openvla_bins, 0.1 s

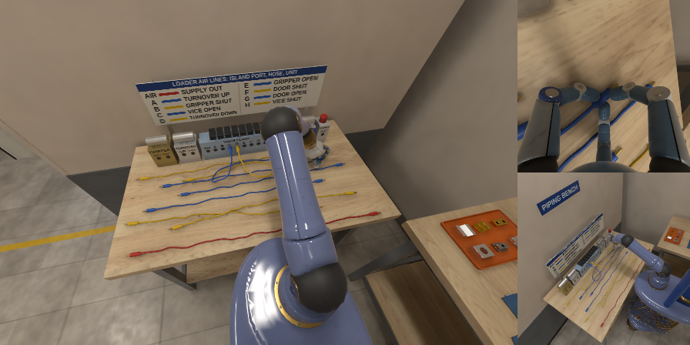R 295 -62 943, 52 40 76, 64 40 -65, 16, tips 0 -15 132, 15 9 133, -12 8 133. Base. Head -12 52. Camera 711, 0 -62 -79

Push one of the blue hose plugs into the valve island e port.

128 128 128 128 128 128 0 128 128 128 128 128 128 128 128 128 128 128 128 128 128
